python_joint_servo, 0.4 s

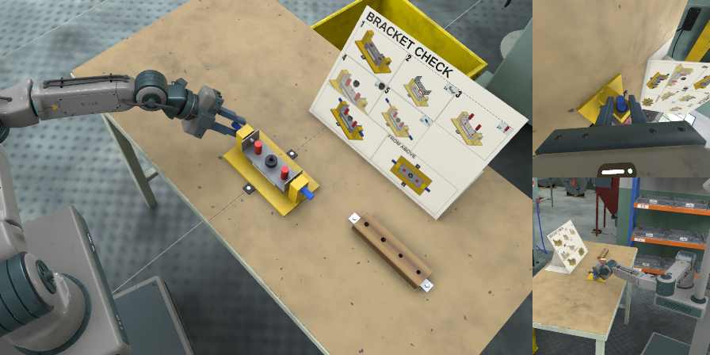R joints -93 89 -87 110 74 34 81, 584 229 64, 71 -38 -58, 68 18 71, 26. Torso joints 519. Base. Camera 341 -367 1013, 23 41 -88, 89 -46 2
arm.servo_j([-1.617, 1.553, -1.520, 1.919, 1.294, 0.598, 1.412])
arm.gripper.move(0.026)
torso.move(0.519)
base.move(0.000, 0.000, 0.000)

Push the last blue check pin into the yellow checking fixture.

arm.servo_j([-1.616, 1.556, -1.522, 1.917, 1.289, 0.602, 1.420])
arm.gripper.move(0.036)
base.move(0.000, 0.000, -0.001)
